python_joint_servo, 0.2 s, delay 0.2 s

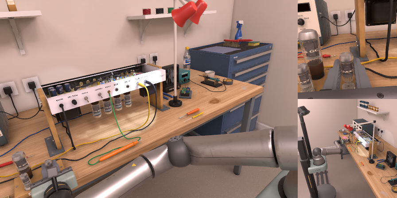R joints -20 112 95 76 158 95 -89, 588 520 860, 100 0 0, 0 -100 0, 20. Torso joints 464. Base. Camera 10 489 1291, 76 -50 -42, -57 -82 -6
arm.servo_j([-0.350, 1.946, 1.658, 1.318, 2.755, 1.650, -1.557])
arm.gripper.move(0.020)
torso.move(0.464)
base.move(0.000, 0.000, 0.000)

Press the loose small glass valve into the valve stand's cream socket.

arm.servo_j([-0.357, 1.954, 1.652, 1.301, 2.751, 1.640, -1.544])
arm.gripper.move(0.000)
